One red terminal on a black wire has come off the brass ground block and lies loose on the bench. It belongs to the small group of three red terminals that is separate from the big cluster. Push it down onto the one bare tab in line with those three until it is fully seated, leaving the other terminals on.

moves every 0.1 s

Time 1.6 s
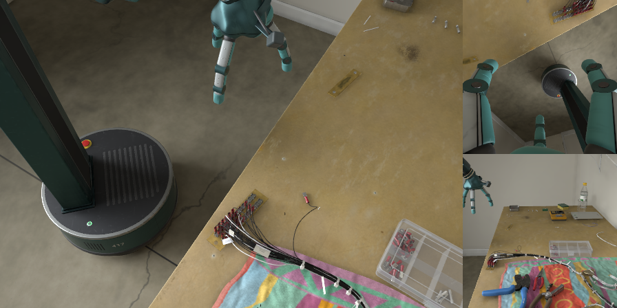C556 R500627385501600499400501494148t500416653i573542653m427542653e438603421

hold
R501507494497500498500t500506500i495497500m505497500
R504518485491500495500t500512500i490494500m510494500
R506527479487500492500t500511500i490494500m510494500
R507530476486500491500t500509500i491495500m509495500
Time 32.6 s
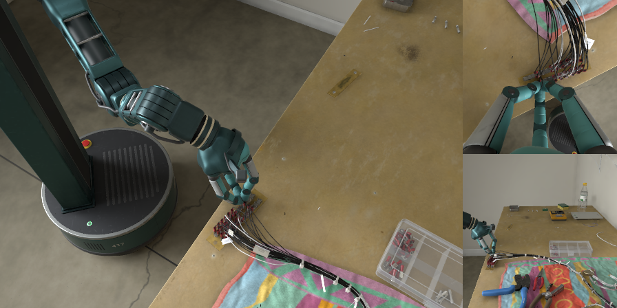C556 R501675345531591474405532500000t500494653i505503654m495503652e433665403

R500493500505505499500t500531477i462478462m535480466
R500492499508508498500t500526483i468481472m529483475
R498494498509510498500t500520488i474485480m523487483
R498496499509510498500t500517491i478487484m519489487
R499498499506507498500t500517490
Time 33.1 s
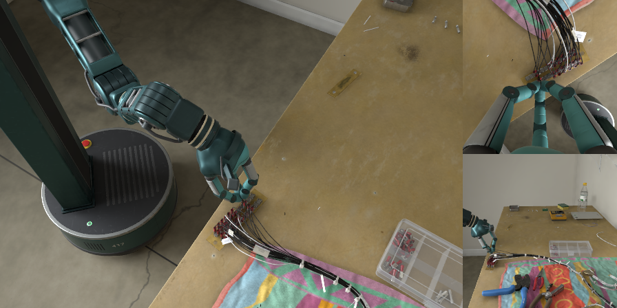C556 R501672345531593482407534517000t500494653i505503654m494503653e434661401

R499499499504504499500t500518490i477487483m520488486
R499501500t500518489i476486482m521488485
Rt500519488m522488484
Ri475486481
Rt500520488i474485480m523487483
Rt500521487i473485479m524486482
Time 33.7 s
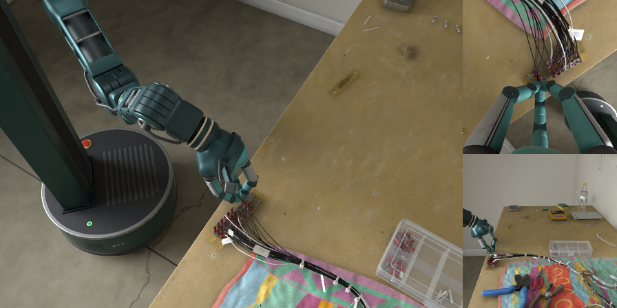C556 R500672344531594484408534521000t500494653i505503654m494503653e433661401

R501499501500501505500i473484478m525486481
R502499501499502509500t500522486i472484477m525485480
R503500500499502507500t500524485i470483475m527484478
Rt500524484i469482474m528484477
Rt500525484i469482473m528484476
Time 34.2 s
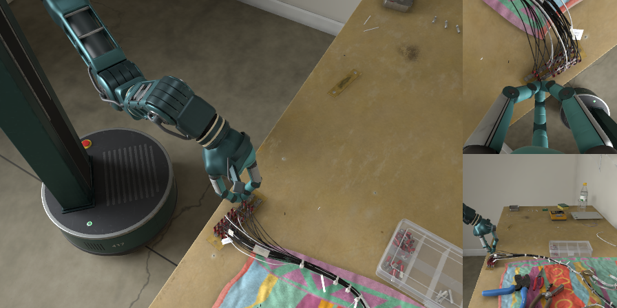C556 R501672344522596483406526523000t500494653i505503654m495503652e437657401

Rt500525483i468482472m529483475
Rt500526482i468481471
Ri467481470m530483474
Rt500527481i466480469m531482472
R499500500t500528481i466480468
Rt500528480i465480467m532481471
R499501501t500529480m533481470
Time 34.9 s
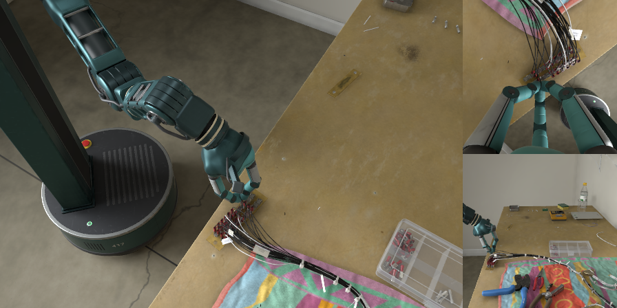C556 R501672344522596483406526523000t500494653i505503654m495503652e436658401

Rt500529479i464479465m533481469
R500502502m534481468
R500502501t500530478i463479463m534480467
R500503501i462478463
R500504500t500526482i467481471m530483474
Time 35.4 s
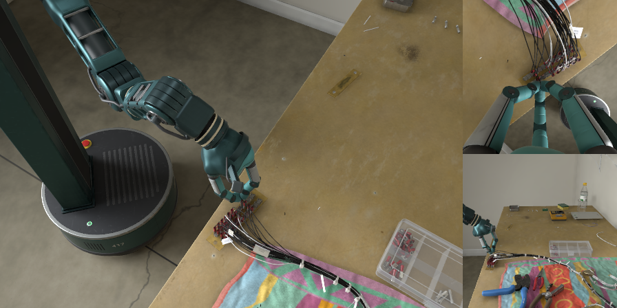C556 R500673345522596483406526523000t500494653i505503654m495503652e436658402

Rt500520488i474485480m523487483
Rt500523485i471483476m526485479
Rt500522486i472484477m526485480
Rt500518489i476486482m521488485
R501503499t500514492i481489487m516491489
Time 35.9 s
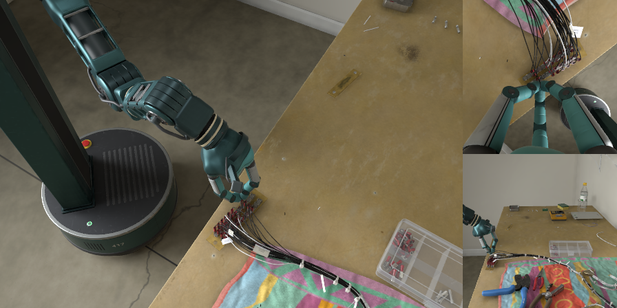C556 R500673345522596483406526523000t500494653i505503654m495503652e436659402

R501504498498500498500t500510495i487492492m511494494
R501505498496500495500t500508497i489494494m508495496
R501506498
R501508499499500499500t500508496
R501508499
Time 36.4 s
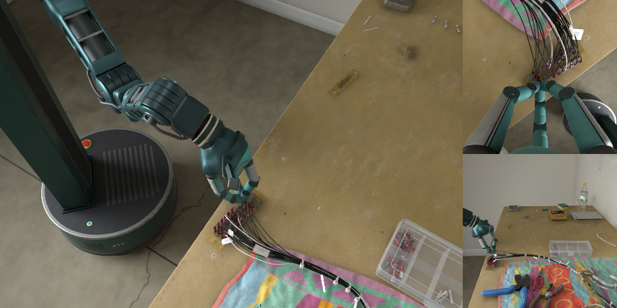C556 R501673345527594479408532522000t500493654i506503654m495503652e435662403

hold
hold
R500509498498500499500
R500511498496500498500
R500511499497500498500
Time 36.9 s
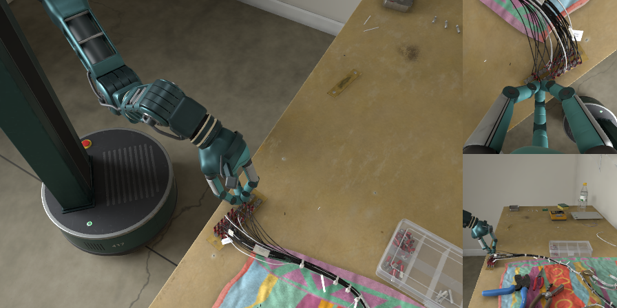C556 R501674344530592476409535521000t500493654i506503654m494503653e434665404

R500511500
R500512499
R501512499
R501512499
hold
hold
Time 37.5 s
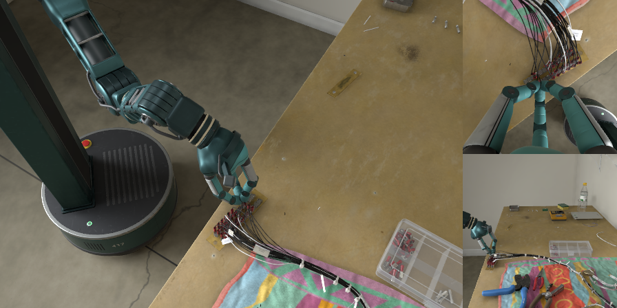C556 R501674344531591474409537520000t500493654i506503654m495503652e433666405

R501510500499494503500
R501507500497488505500
R501506500496486506500
R501507500496485505500
R501508500497486505500t500509496
